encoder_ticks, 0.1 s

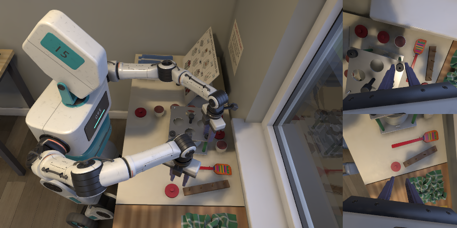R joints 127 18 -125 77 -50 80 145, 520 -121 192, 0 0 -100, 98 -17 0, 40. L joints 95 16 -80 53 88 -102 73, 597 146 154, 0 0 -100, 59 -81 0, 35. Torso joints 254. Base. Camera 558 -571 1172, -12 61 -78, 97 25 5
3492,2249,626,2924,1474,2959,3695,40,3133,2230,1134,2651,3044,887,2880,35,254,0,0,2048

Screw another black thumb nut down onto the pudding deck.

3492,2249,626,2924,1474,2959,3695,40,3131,2230,1139,2653,3038,884,3197,35,254,0,0,2048
